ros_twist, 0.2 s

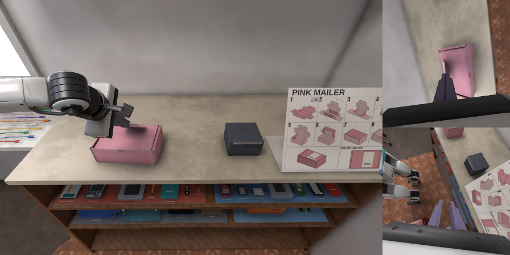R 441 -310 220, 10 40 -91, 97 -24 0, 22. L 547 334 155, 61 11 -79, -77 -14 -62, 0. Base. Camera 152 20 526, 74 18 -65, 23 -97 0

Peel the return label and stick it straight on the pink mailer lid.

right_twist: {linear: {x: 0.000, y: 0.000, z: 0.000}, angular: {x: 0.00, y: 0.00, z: 0.00}}
right_gripper: {position: 0.022}
left_twist: {linear: {x: -0.043, y: -0.009, z: -0.062}, angular: {x: 0.00, y: 0.00, z: 0.00}}
left_gripper: {position: 0.000}
cmd_vel: {linear: {x: 0.000, y: 0.000}, angular: {z: 0.00}}
